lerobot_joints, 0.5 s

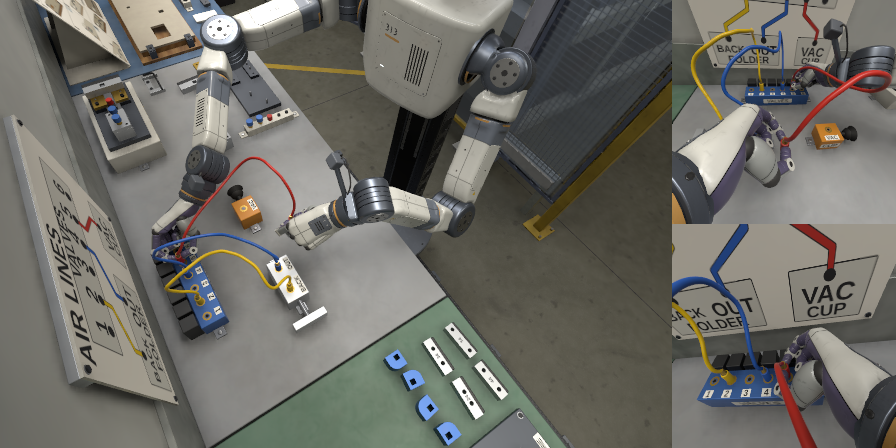R joints 82 26 -99 68 -146 35 -54, 792 -93 69, 41 59 -69, 83 -55 2, 3, tips 17 34 106, 19 58 109, 7 46 62, -10 43 56, -22 42 51. L joints 32 12 -17 107 43 -82 39, 572 37 111, -8 -64 -76, -99 13 0, 3, tips 18 -34 107, 19 -57 109, 7 -45 62, -10 -43 56, -22 -42 51. Torso joints 670. Base. Camera 854 380 842, -41 -31 -86, -65 76 4
{"right_j1.pos": 81.8, "right_j2.pos": 25.9, "right_j3.pos": -99.3, "right_j4.pos": 68.0, "right_j5.pos": -145.6, "right_j6.pos": 35.2, "right_j7.pos": -53.7, "right_grip.pos": 3, "right_thumb_x.pos": 17.3, "right_thumb_y.pos": 34.3, "right_thumb_z.pos": 106.0, "right_index_x.pos": 18.8, "right_index_y.pos": 58.1, "right_index_z.pos": 108.9, "right_middle_x.pos": 6.6, "right_middle_y.pos": 45.5, "right_middle_z.pos": 62.4, "right_ring_x.pos": -10.4, "right_ring_y.pos": 42.8, "right_ring_z.pos": 55.6, "right_little_x.pos": -21.9, "right_little_y.pos": 41.5, "right_little_z.pos": 50.9, "left_j1.pos": 31.5, "left_j2.pos": 11.9, "left_j3.pos": -16.5, "left_j4.pos": 107.1, "left_j5.pos": 42.8, "left_j6.pos": -82.4, "left_j7.pos": 38.6, "left_grip.pos": 3, "left_thumb_x.pos": 17.6, "left_thumb_y.pos": -33.6, "left_thumb_z.pos": 107.0, "left_index_x.pos": 18.7, "left_index_y.pos": -57.4, "left_index_z.pos": 109.1, "left_middle_x.pos": 6.7, "left_middle_y.pos": -45.2, "left_middle_z.pos": 62.4, "left_ring_x.pos": -10.0, "left_ring_y.pos": -43.1, "left_ring_z.pos": 55.8, "left_little_x.pos": -22.0, "left_little_y.pos": -42.2, "left_little_z.pos": 50.8, "t1.pos": 670.3, "forward.pos": 0.0, "left.pos": 0.0, "turn_left.pos": 0.0}

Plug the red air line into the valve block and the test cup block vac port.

{"right_j1.pos": 80.1, "right_j2.pos": 25.1, "right_j3.pos": -99.4, "right_j4.pos": 66.3, "right_j5.pos": -146.9, "right_j6.pos": 34.2, "right_j7.pos": -53.0, "right_grip.pos": 1, "right_thumb_x.pos": 20.1, "right_thumb_y.pos": 56.9, "right_thumb_z.pos": 91.2, "right_index_x.pos": 23.4, "right_index_y.pos": 34.9, "right_index_z.pos": 91.7, "right_middle_x.pos": 6.6, "right_middle_y.pos": 45.5, "right_middle_z.pos": 62.5, "right_ring_x.pos": -10.5, "right_ring_y.pos": 42.8, "right_ring_z.pos": 55.2, "right_little_x.pos": -21.4, "right_little_y.pos": 41.5, "right_little_z.pos": 51.0, "left_j1.pos": 31.7, "left_j2.pos": 11.8, "left_j3.pos": -16.5, "left_j4.pos": 106.8, "left_j5.pos": 42.8, "left_j6.pos": -82.4, "left_j7.pos": 38.6, "left_grip.pos": 0, "left_thumb_x.pos": 19.3, "left_thumb_y.pos": -55.5, "left_thumb_z.pos": 92.0, "left_index_x.pos": 23.6, "left_index_y.pos": -34.3, "left_index_z.pos": 90.1, "left_middle_x.pos": 6.7, "left_middle_y.pos": -45.2, "left_middle_z.pos": 62.3, "left_ring_x.pos": -10.1, "left_ring_y.pos": -43.3, "left_ring_z.pos": 55.6, "left_little_x.pos": -21.6, "left_little_y.pos": -42.3, "left_little_z.pos": 50.9, "t1.pos": 669.7, "forward.pos": 0.0, "left.pos": 0.1, "turn_left.pos": 0.0}
